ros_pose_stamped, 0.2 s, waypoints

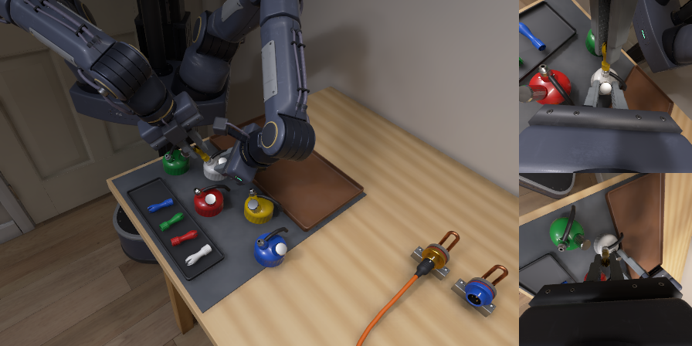R 458 200 82, -21 45 -87, -33 80 50, 14. L 461 254 50, -47 -51 -72, -88 31 36, 21. Camera 986 299 545, -71 5 -70, -1 100 8
right_pose: {position: {x: 0.4580, y: 0.2000, z: 0.0817}, orientation: {x: 0.190, y: -0.947, z: -0.250, w: 0.062}}
right_gripper: {position: 0.0145}
left_pose: {position: {x: 0.4607, y: 0.2543, z: 0.0496}, orientation: {x: 0.587, y: -0.718, z: 0.053, w: 0.370}}
left_gripper: {position: 0.0213}

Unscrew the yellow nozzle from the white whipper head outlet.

right_pose: {position: {x: 0.4583, y: 0.1998, z: 0.0818}, orientation: {x: 0.420, y: -0.870, z: -0.258, w: -0.001}}
right_gripper: {position: 0.0004}
left_pose: {position: {x: 0.4604, y: 0.2543, z: 0.0494}, orientation: {x: 0.586, y: -0.719, z: 0.053, w: 0.369}}
left_gripper: {position: 0.0000}
